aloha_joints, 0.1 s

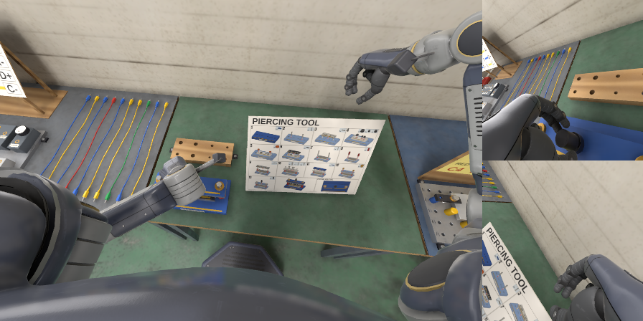R joints 51 66 -52 100 66 -91 2, 513 -219 394, 0 0 -100, 87 50 0, 17, tips 15 31 125, 23 63 125, 6 63 125, -10 40 66, -21 39 60. L joints 88 35 -134 125 -13 -103 93, 328 216 159, 1 0 -100, -71 -71 -1, 33, tips 15 -23 124, 24 -71 125, 6 -70 126, -9 -40 65, -21 -38 59. Torso joints 783. Base. Head 8 62. Camera 97 9 765, 46 7 -88, 14 -99 0
[1.530, 0.604, -2.333, 2.176, -0.232, -1.794, 1.627, 0.34, 0.015, -0.023, 0.124, 0.024, -0.071, 0.125, 0.006, -0.070, 0.126, -0.009, -0.040, 0.065, -0.021, -0.038, 0.059, 0.893, 1.153, -0.915, 1.748, 1.149, -1.595, 0.042, 0.18, 0.015, 0.031, 0.125, 0.023, 0.063, 0.125, 0.006, 0.063, 0.125, -0.010, 0.040, 0.066, -0.021, 0.039, 0.060, 0.783, 0.000, 0.000, 0.000, 0.139, 1.081]

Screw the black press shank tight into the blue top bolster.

[1.528, 0.601, -2.333, 2.174, -0.234, -1.794, 1.627, 0.34, 0.015, -0.023, 0.124, 0.024, -0.071, 0.125, 0.006, -0.070, 0.125, -0.010, -0.040, 0.066, -0.021, -0.038, 0.059, 0.892, 1.154, -0.915, 1.748, 1.149, -1.595, 0.043, 0.18, 0.015, 0.031, 0.125, 0.024, 0.062, 0.126, 0.006, 0.063, 0.125, -0.010, 0.040, 0.066, -0.021, 0.039, 0.060, 0.783, 0.000, 0.000, 0.000, 0.139, 1.080]
